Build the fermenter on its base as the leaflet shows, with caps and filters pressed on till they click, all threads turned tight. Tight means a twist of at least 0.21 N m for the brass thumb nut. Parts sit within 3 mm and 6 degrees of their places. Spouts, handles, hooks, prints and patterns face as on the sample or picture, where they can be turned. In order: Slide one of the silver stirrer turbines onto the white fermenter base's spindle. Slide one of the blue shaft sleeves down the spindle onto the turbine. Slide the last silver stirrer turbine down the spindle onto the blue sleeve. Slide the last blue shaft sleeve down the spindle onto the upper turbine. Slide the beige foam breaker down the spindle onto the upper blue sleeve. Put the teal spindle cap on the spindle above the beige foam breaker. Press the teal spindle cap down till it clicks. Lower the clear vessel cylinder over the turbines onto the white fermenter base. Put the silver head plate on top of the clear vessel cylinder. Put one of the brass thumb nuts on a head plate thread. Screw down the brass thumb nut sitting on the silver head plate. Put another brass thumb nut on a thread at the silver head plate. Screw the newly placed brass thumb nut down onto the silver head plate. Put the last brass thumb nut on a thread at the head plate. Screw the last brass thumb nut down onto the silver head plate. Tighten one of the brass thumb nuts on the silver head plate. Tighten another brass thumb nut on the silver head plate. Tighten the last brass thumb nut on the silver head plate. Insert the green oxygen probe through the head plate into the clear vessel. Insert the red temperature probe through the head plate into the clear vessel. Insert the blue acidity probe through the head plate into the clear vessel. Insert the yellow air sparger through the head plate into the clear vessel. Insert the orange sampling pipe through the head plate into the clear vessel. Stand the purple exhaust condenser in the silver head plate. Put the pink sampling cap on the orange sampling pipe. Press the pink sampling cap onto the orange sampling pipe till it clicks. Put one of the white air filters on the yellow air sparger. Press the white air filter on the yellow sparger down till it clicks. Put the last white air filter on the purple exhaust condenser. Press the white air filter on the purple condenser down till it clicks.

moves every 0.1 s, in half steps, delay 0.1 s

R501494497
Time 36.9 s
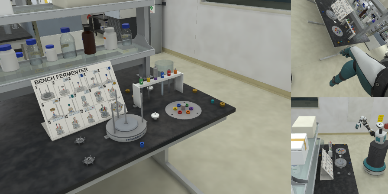C529 R695612521500600500403500525096t515488623i521606624m504606625r487607622l472604602e780615517

Rm500498500
Ri498500500m500481499r500489501l500498501
Ri496500500m500456485r500458494l502476507
Ri495500500m502445462r502437467l506446496
Rm502459456r503449447l507439468
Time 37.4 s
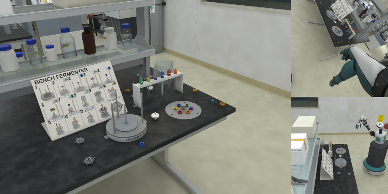C529 R695612521500600500403501525080t515488623i517606624m504561609r488563614l474577609e780614517

Ri498500500m502482469r502476456l505461455
Rr501496479l501489465
R500496496m500499494l500501484
Rm500500495r500500498l500501494
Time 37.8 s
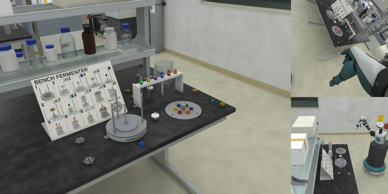C529 R695612521500600500403500525071t515488623i516605624m506544578r490539570l478539563e780614517

R500492496r500501496l501500497
R502484496e497498507
R504474495501500502500r500500498e497492511
R505466497r500500499e497484514
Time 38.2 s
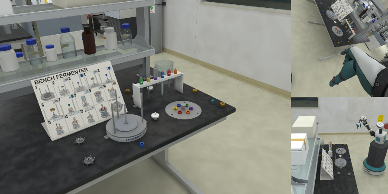C529 R695610521500600500403500525072t515488623i516605624m506544574r490540567l479539560e781612516

R502460496e499472510
R501452495e502458508
R501444495e508444502
R500438496e514430489
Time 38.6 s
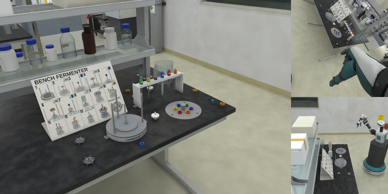C529 R696601521500600500403500525072t515488623i516605624m506544574r490540566l479539560e783602516

R501436497e516422483
R500440496e513430487
R498448497e507446500
R497450499e503452505
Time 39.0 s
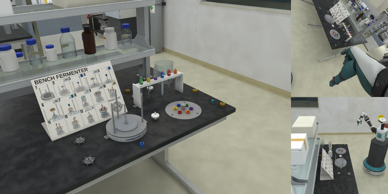C529 R696590521500600500403500525072t515488623i516605624m506544574r490540566l479539560e787586512

R497450499e504454507
R498448497e505450504
R498448497e505450504
R497448495e505448501
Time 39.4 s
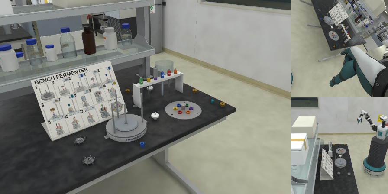C529 R696581521500600500403500525072t515488623i516605624m506544574r490540566l479539560e789574511

R498448497e504446500
R498450497e504450502
R496450498e504450502
R496452498e502454503
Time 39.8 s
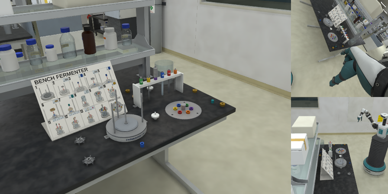C529 R696572521500600500403500525072t515488623i516605624m506544574r490540566l479539560e790564510

R496450498e503450501
R496452498e502454503
R496450498e503450501
R496454498e501458506
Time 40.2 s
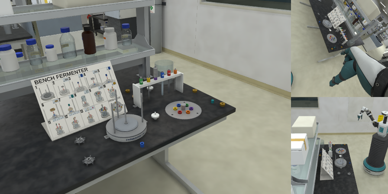C529 R696562521500600500403500525072t515488623i516605624m506544574r490540566l479539560e791550508

R496452498e500456504
R496452498e500456504
R496452498e499454503
R495458496e498462508
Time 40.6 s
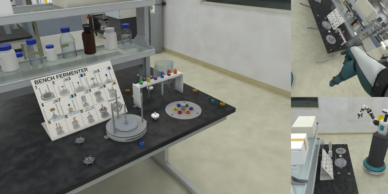C529 R696553521500600500403500525072t515488623i516605624m506544574r490540566l479539560e792539507

R493458497e499464510
R495456499e498460508
R496454498e499458505
R496456498e500462507
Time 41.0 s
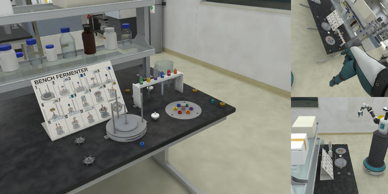C529 R696546521500600500403500525072t515488623i516605624m506544574r490540566l479539560e792532507

R496456498e498464508
R495458499e496464509
R496458498e496466509
R495464496e496476516
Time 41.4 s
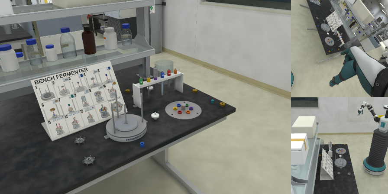C529 R696537521500600500403500525072t515488623i516605624m506544574r490540566l479539560e792521506

R495470496e493492527
R496480498e493498527
R496490498499500498500e495502515
Re497504507
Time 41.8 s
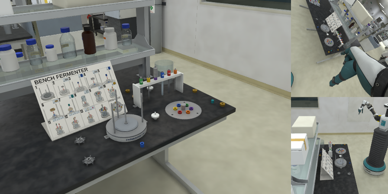C529 R696533521500600500403500525072t515488623i516605624m506544574r490540566l479539560e792519509

R496496498
hold
hold
hold
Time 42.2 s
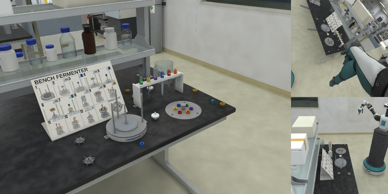C529 R696534521500600500403500525072t515488623i516605624m506544574r490540566l479539560e792518509

hold
B503501500
B506504500
B510506501
B514508501
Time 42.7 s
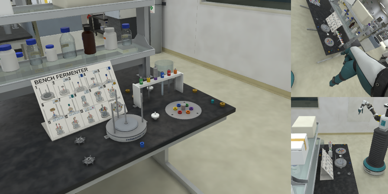C529 R694534521500600500403500525072t515488623i516605624m506544574r490540566l479539560e789518508

B519510501
B522512501
B525513502
B528515502
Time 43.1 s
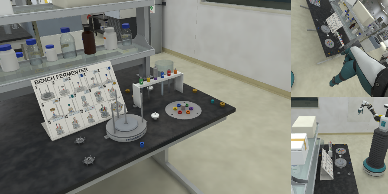C529 R684534518500600500403501524072t515488623i516605624m506544574r490540566l479539560e779517506

B532517502
B535519502
B538521502
B541523502
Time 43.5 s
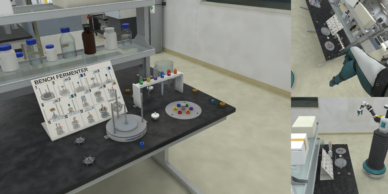C529 R669534514500600500403500524072t515488623i516605624m506544574r490540566l479539560e762517502

B543524502
B545525503
B548526503
B550527503
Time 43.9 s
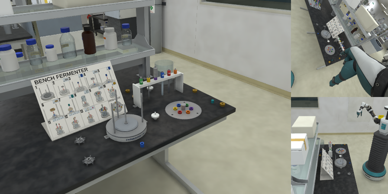C529 R647534508500600500403500523072t515488623i516605624m506544574r490540566l479539560e740518496

B552528503
B554530503
B555531503
B555530503
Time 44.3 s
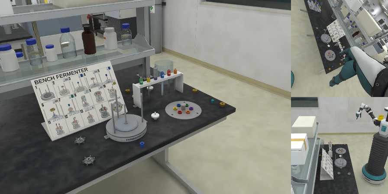C529 R621534501500600500403500522072t515488623i516605624m506544574r490540566l479539560e714518490

B557531504
B557531504
B557531503
B558532503
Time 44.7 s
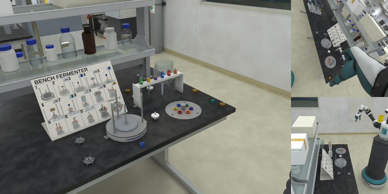C529 R597533494500600500402500521072t515488623i516605624m506544574r490540566l479539560e694518485

B557531503
B557531504
B556531504
B554530503
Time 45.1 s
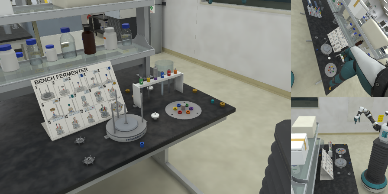C529 R565533484500600500402500520072t515488623i516605624m506544574r490540566l479539560e659518476

B553529503
B552529503
B551528503
B549526503
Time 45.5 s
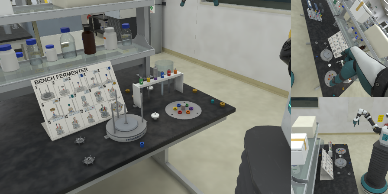C529 R540534477500600500402500519072t515488623i516605624m506544574r490540566l479539560e633518468

B546525503
B544525502
B541523502
B539521502
